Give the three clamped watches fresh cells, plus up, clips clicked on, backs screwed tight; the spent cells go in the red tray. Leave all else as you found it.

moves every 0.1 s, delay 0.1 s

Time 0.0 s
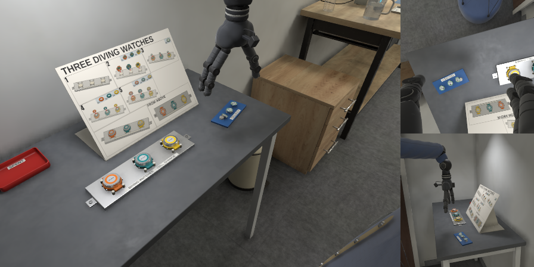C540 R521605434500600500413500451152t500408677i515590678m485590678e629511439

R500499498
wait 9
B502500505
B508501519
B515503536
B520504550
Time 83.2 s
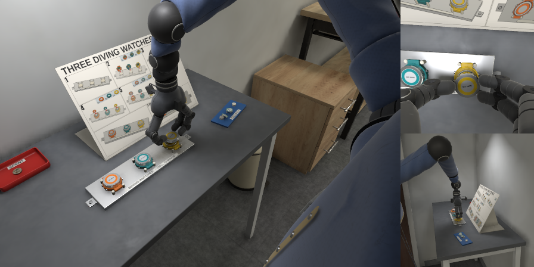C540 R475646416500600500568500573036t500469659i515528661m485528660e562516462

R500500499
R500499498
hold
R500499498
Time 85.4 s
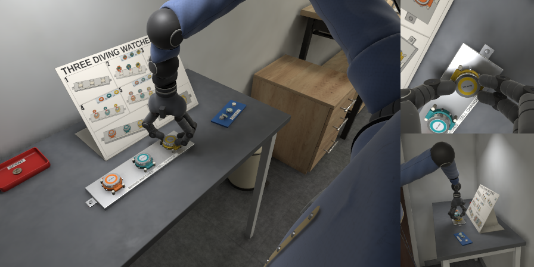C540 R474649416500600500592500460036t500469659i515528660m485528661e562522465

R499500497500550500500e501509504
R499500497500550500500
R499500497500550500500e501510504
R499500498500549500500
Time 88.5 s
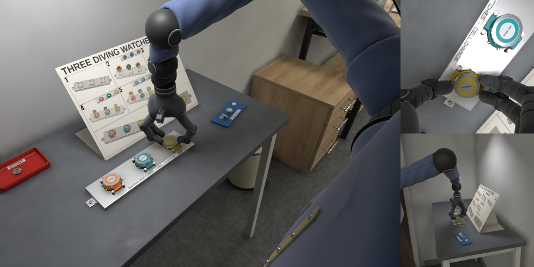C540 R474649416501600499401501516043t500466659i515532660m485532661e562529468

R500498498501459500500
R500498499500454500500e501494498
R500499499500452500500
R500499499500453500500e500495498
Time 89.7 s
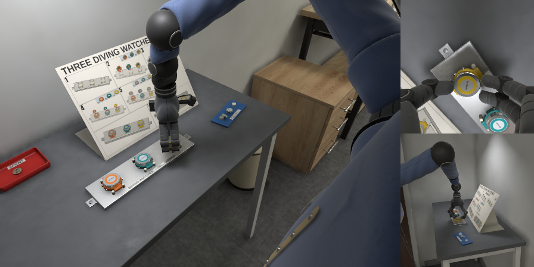C540 R474649416500600500530500405043t500466658i515532660m485532661e561520464

R500499499500452500500
R500498498501452500500e499494497
R500498499501453501500
R500499499500452500500e501494498
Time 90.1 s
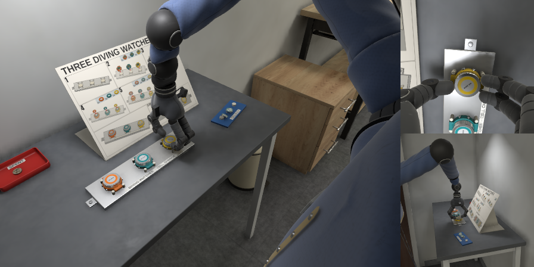C540 R474649416500600500585500448043t500466658i515532660m485532661e561517462

R500499499500452500500
R500499498500452500500e500493497
R500499498500453500500
R500498499501452500500e500493497
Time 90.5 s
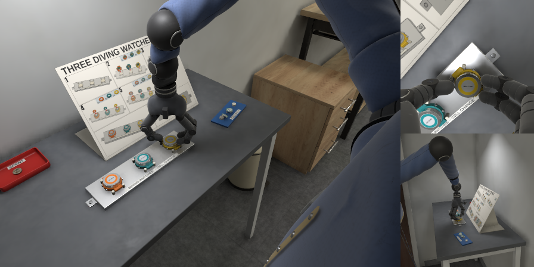C540 R474650416500600500599500516043t500466658i515532660m485532661e560513461

R500499499501452500500
R500498498500459500500e501494497
R500498498500470500500
R501498499500483500500
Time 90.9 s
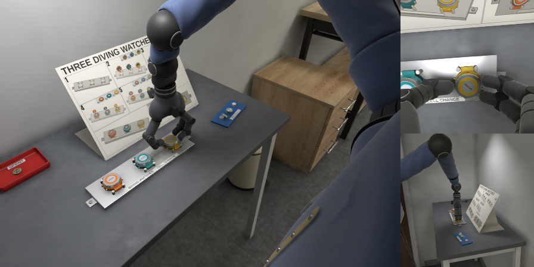C540 R474649416500600500569500572043t500466658i515532660m485532661e559510459

R500499499500493500500
R500499499
hold
hold
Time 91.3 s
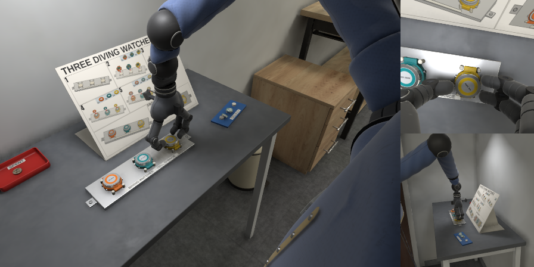C540 R474649416500600500561500579043t500466658i515532660m485532661e559510459

Rt500506500i500495499m500494499
hold
Ri500495500
Rt500499500i500500501m500499500
Rt500502499i500497499m500497499
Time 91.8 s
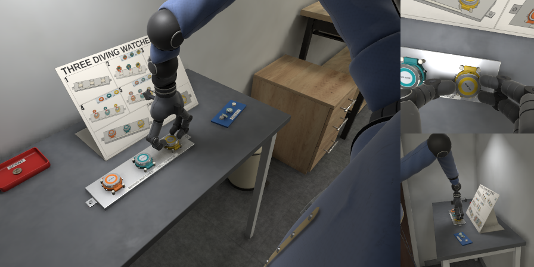C540 R474649416500600500562500579037t500469659i515529660m485529660e560510459

Rt500506497i500495497m500494497
Rt500509496i500493497m500492497
hold
R500499498500507500500t500509496i500492497m500491497
R500499498500518500500
R500499499500531500500e502506504
R500499498500541500500
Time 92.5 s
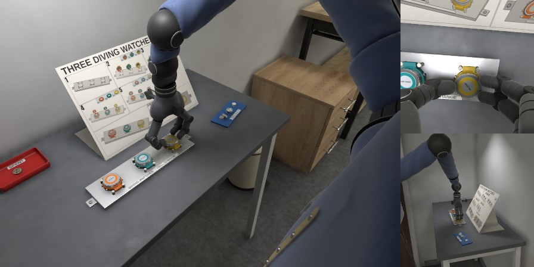C540 R474649416500600500574500567037t500470659i515529660m485529660e560511460

R500499498500546500500e502509505
R500499498500548500500
R500499498500548500500
R500499498500549500500e501509505
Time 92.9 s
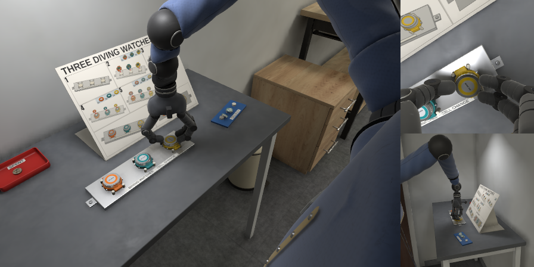C540 R474649416500600500600500505037t500470659i515529660m485529661e561515462

R500499497500548500500
R500499497500548500500
R500499497500548500500e501509504
R499498497500548500500
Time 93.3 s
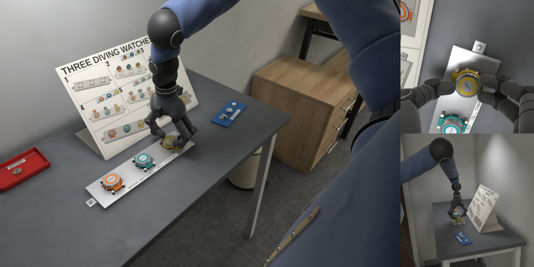C540 R474649416500600500579500438037t500469659i515528660m485529661e561518463

R499498497500548500500
R499498497500548500500e500509504
R499499497500548500500
R498498497499548500500e500508503
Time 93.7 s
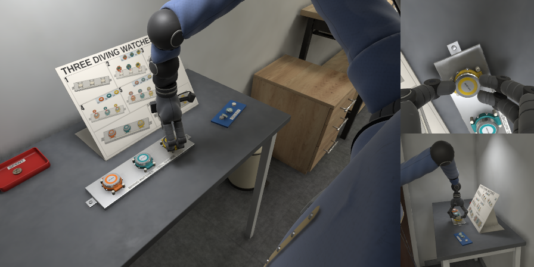C540 R474649416500600501520501402037t500469659i515528660m485529661e561521465

R498498498499548500500
R498498498500548500500e500509503
R498498498500549500500
R498498498499548500500e502509504
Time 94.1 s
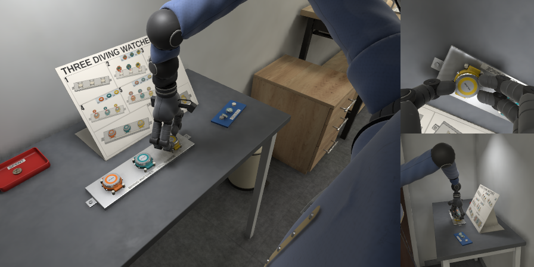C540 R474649416500600501450501413037t500469659i515528660m485528661e561524466

R498498498499548500500
R498498498500548500500e503508504
R498498499500547501500
R499498499500548501500e505508504
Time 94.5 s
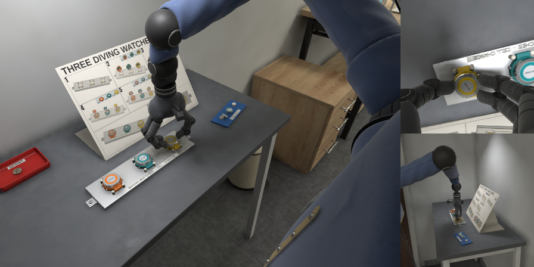C540 R474649416501600500406501466037t500468659i515527660m485528661e562527467

R499498499500542500500
R499498499500530500500
R499498499500517501500
R499498499500507501500
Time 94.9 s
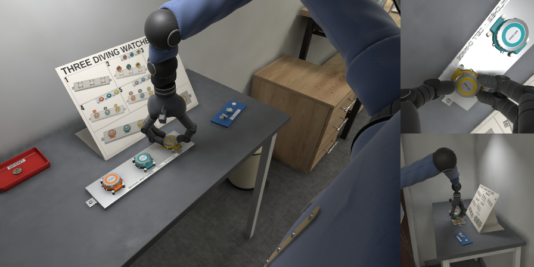C540 R474649416501600500402501519036t500469659i515527660m485528661e562529468

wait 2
Rt500508497i500495498m500494497
Rt500503499i500498499m500498499
Rt500499500i500501500m500501500
Rt500498500i500502500m500502500
Rt500496500i500504500m500504500
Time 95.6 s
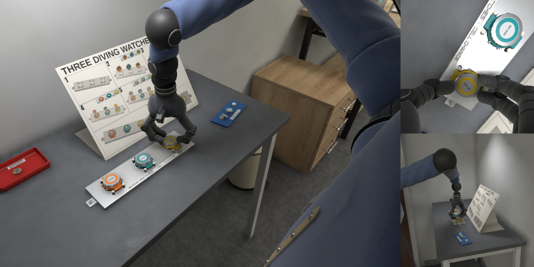C540 R474649416500600500403500522038t500468659i515528660m485528661e562529468

Rt500497500
Rt500499500i500503500
Rt500501500
R500499498500498500500
R500499498500488500500
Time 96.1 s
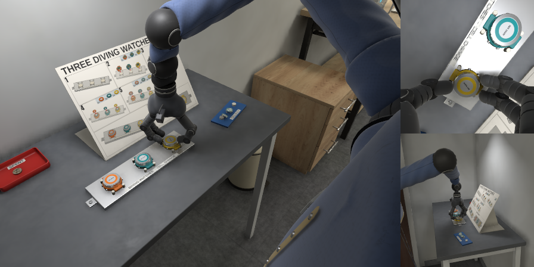C540 R474649416500600500402500522043t500466659i515532661m485532661e562529468

R500499499500476500500t500501500e501496499
R500499499500464500500
R500498498501456500500
R500499498501453500500e500495498
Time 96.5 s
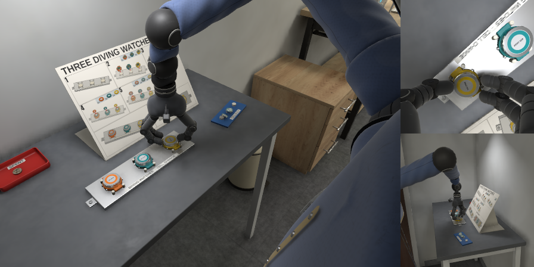C540 R474649416500600500402500481043t500467659i515532661m485532661e562527467

R500499499500452500500
R500498499500452500500m500500499e501494498
R500498499500451500500
R500498498500452500500e500494498
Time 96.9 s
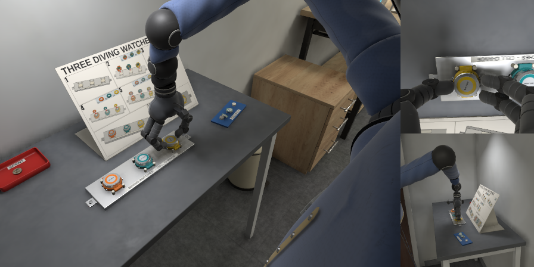C540 R474649416500600500438500422042t500467659i515532661m485532660e561524466

R500499498500452500500
R500499499501452500500e499494497
R500499499501451500500
R500498498500451500500e500494497
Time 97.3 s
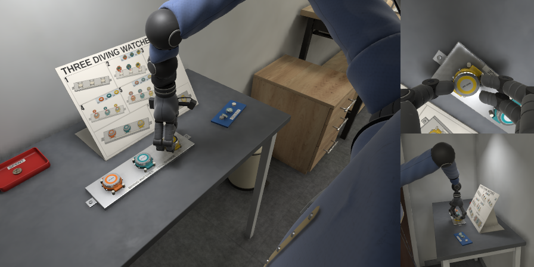C540 R474649416500600500505500400042t500467659i515532661m485532660e561521464

R501499498500452500500
R500499499500452500500e501494498
R500499499500452500500
R500498499500452501500e502493497
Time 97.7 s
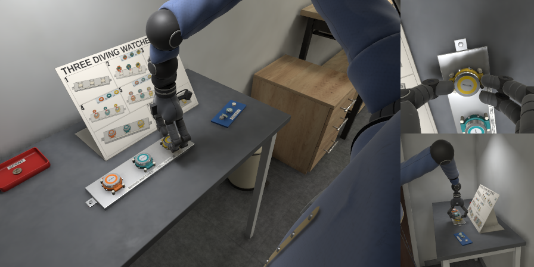C540 R474649416500600500570500429042t500467659i515532661m485532660e560518463

R500498499500452501500
R500498499501452500500
R501499499501451500500e499495497
R500499498500451500500
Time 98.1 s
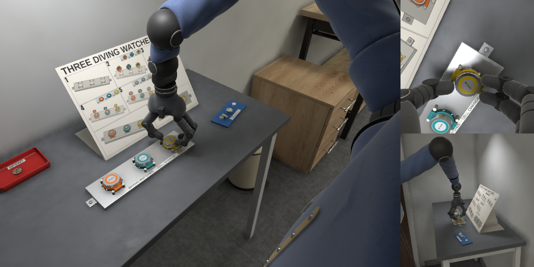C540 R474649416500600500600500491042t500467659i515532661m485532660e560514461

R500498498500452500500e500493497
R500499499500452500500
R500499498500454500500e500494497
R500499498500464501500
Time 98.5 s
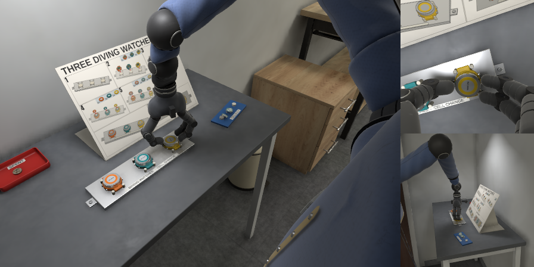C540 R474649416500600500580500559042t500467659i515532661m485532660e559511459

R500499499500477500500
R501499499500488500500
hold
hold
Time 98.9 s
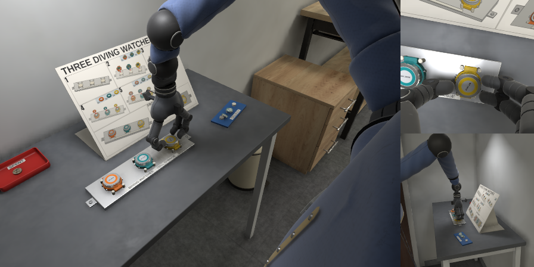C540 R474650416500600500559500581042t500467659i515532661m485532660e560510459

hold
Rt500506499i500494499m500495500
hold
Rt500505500
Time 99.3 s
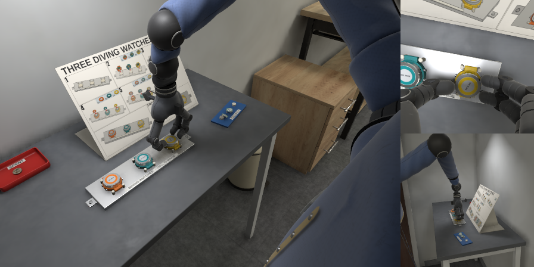C540 R474649416500600499559501581037t500470659i515529660m485529660e560510459

Rt500499500i500499500m500499500
Rt500502499i500497499m500498499
Rt500505497i500495498m500495498
Rt500507497i500494498m500494498
hold
R500499499500506500500t500508497i500493498m500493498
R500499499500518500500e501503502
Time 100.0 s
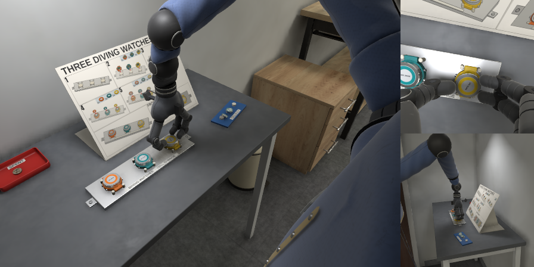C540 R474649416500600499562501579037t500470659i515529660m485529660e560511459

R500499499500531500500
R500499498500542500500i500493497
R500499498500548500500e501510505
R500499498500549500500
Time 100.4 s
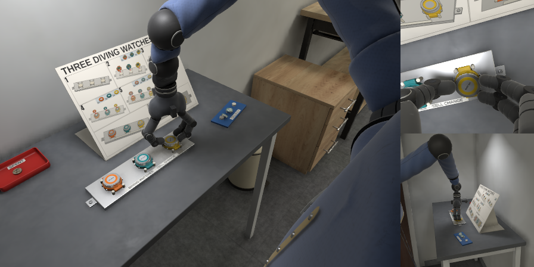C540 R474649416500600500594501533037t500470659i515529661m485529660e561513461

R500499498500550500500
R500499498500550500500e500510504
R500499498500550500500
R500499498500550500500e500509504
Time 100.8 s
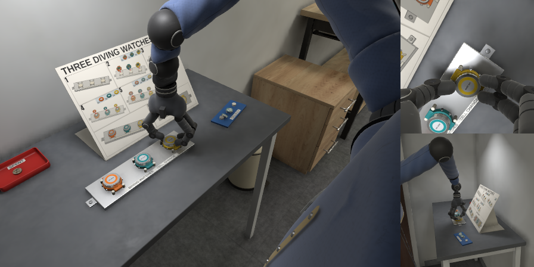C540 R474649416499600500592501461037t500469659i515529661m485529660e561516462

R500499498500550499500
R499499497500550499500e499509504
R499499497500550500500
R499499497500549500500e502509505
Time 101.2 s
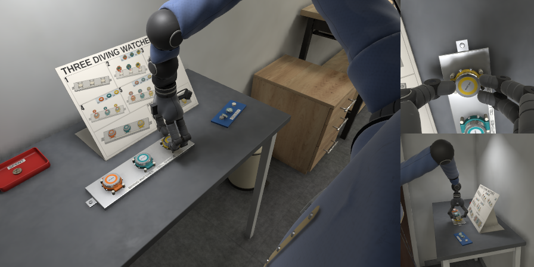C540 R474649416500600501542501409037t500469659i515529661m485529660e561520464

R499499497499550500500
R499499497499549500500e502509504
R499499498500548500500
R499499498500548500500
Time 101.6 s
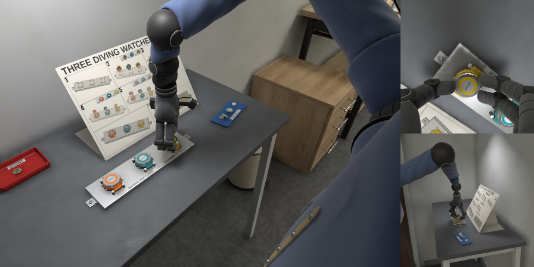C540 R474649416500600501471501404037t500469659i515528661m485528660e561523465

R498499498499549500500e502509504
R498499498499549500500
R498499498500550500500
R498499498500549500500e503510505
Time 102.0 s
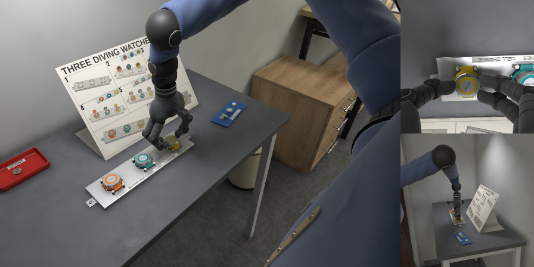C540 R474649416501600500414501449037t500469659i515528660m485528660e561526467

R499499498500544501500
R499499498500537501500e504508504
R499499498500528501500
R499499498500521501500
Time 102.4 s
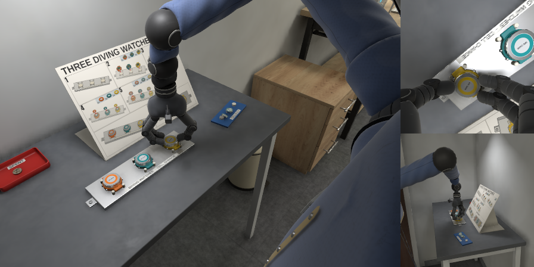C540 R474650416501600500400501501037t500469659i515528660m485528661e562528467

R499499498500516501500
R499498499500512500500e502502501
R499498500500508500500
hold
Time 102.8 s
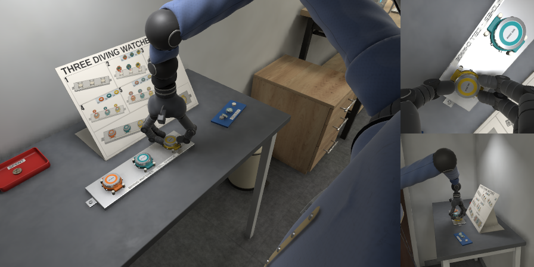C540 R474649415501600500402501519037t500469659i515527660m485529661e562529468

hold
Rt500506498i500497499m500495498
Rt500502499i500499499m500499499
Rt500499500i500501500m500501500
R499499500t500497500i500503500m500503500
Rt500496500i500504500m500504500
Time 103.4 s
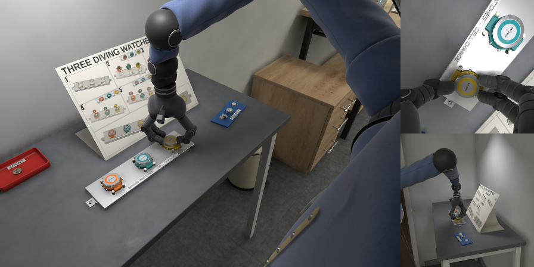C540 R474649416500600500402500520038t500468659i515528660m485529660e562529468

Rt500495500i500506500m500505500
Rt500497500
Rt500499500
hold
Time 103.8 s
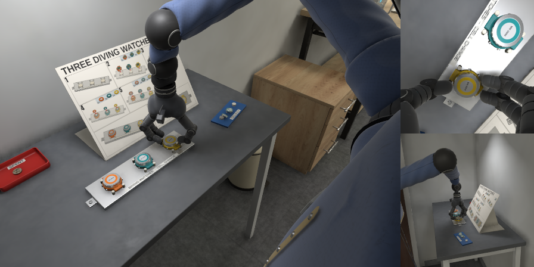C540 R474650416500600500402500520048t500464659i515534660m485534661e562529468

hold
R500496499
R500492498
R498488496e501493498
R495486493500501500500e497483493
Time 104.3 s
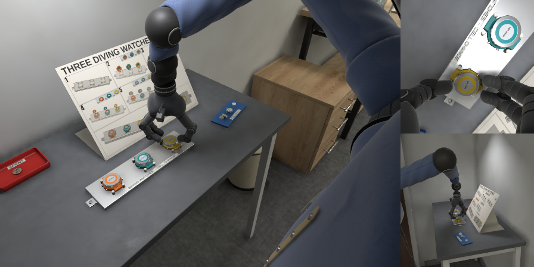C540 R474647416500600500402500520048t500464659i515534660m485534661e562527467

R489488486e488476488
R482490479500502500500e478482487
R474494470500502500500e466492486
R469497465500502500500e459499485
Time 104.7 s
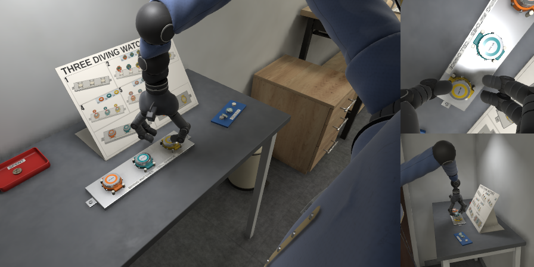C540 R466643408500600500403500523048t500464659i515534660m485534661e552519461

R471500467500502500500e462502486
R477502473500502500500e470504490
R486506482e481506495
R492507489500501501500
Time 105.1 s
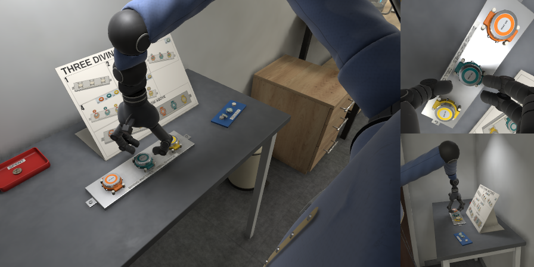C540 R456645396501600500403501525048t500464659i515534660m485534661e538520456

hold
hold
hold
R500499498
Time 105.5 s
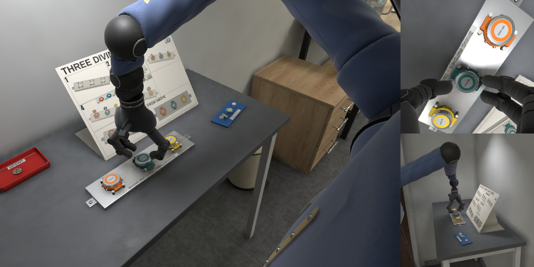C540 R455646396500600500403500526048t500464659i515534660m485534661e537520456

hold
hold
R500503499500503500500
R500507499500505500500
R500508499500504500500
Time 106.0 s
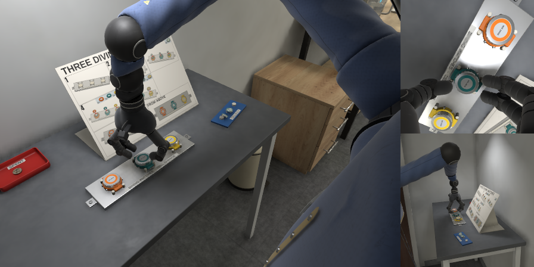C540 R455648396500600500404500530048t500464659i515534660m485534661e536522456

R500505499
hold
R500499498500500500500
hold
R500499499
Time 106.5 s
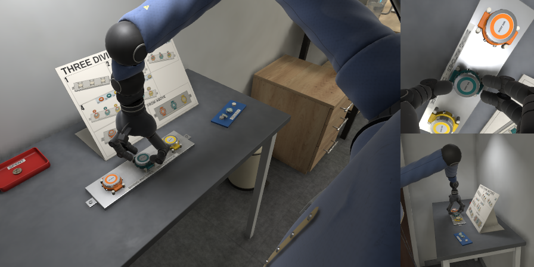C540 R455649396500600500405500531048t500464659i515534660m485534661e536523456

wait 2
Rt500505500i500495500m500496500
hold
Ri500495500
Rt500506500i500495500m500494500
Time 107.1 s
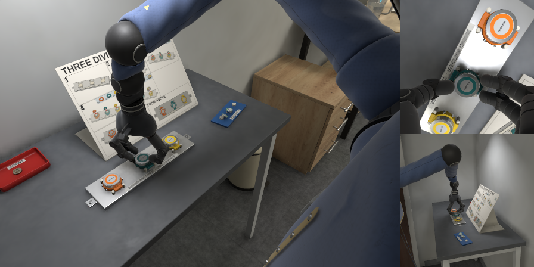C540 R455649396500600500405500531040t500468659i515530660m485531661e536523456

Rt500501499i500495500
Rt500500499i500495500m500494499
Rt500501499i500499500m500499500
Rt500505498i500498499m500498499
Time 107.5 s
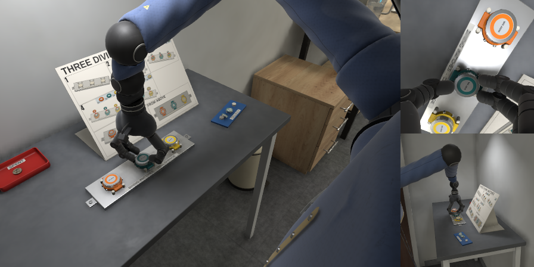C540 R455649396500600500405500531037t500467659i515527660m485527661e536523456

Rt500509497i500496498m500495498
Rt500511496i500493497m500493497
R500499499500493500500
R500499499500482500500t500512495i500492496m500491496e500497499
R500499499500470500500
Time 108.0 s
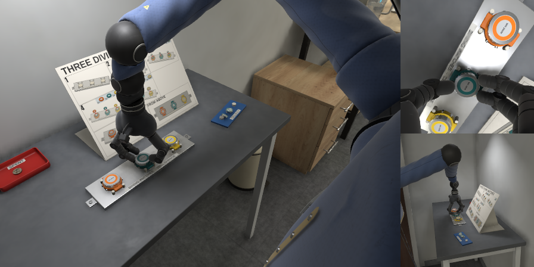C540 R455649396500600499402500519037t500468659i515527660m485527661e536522456

R500499499500459500500e499493496
R500499499501453500500
R500499499501451500500e499491495
R500499499500450500500
